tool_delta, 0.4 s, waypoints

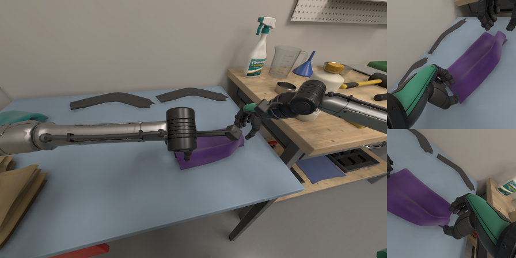R 194 344 381, -8 100 0, -36 -3 93, 41, tips 15 19 124, 21 75 125, 4 75 126, -12 76 122, -27 78 109. L -3 360 293, 0 100 3, 6 3 -100, 28, tips 15 -25 124, 21 -67 125, 4 -69 125, -13 -70 122, -28 -72 109. Base. Head -14 30. Camera 1222, 3 67 74, 100 -5 0

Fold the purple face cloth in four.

R496499544500500500501t500499500i500500500m500500500r500500500l500500500 L501504534500500500501t500500501i500498500m500499500r500500500l500500500 B500500500
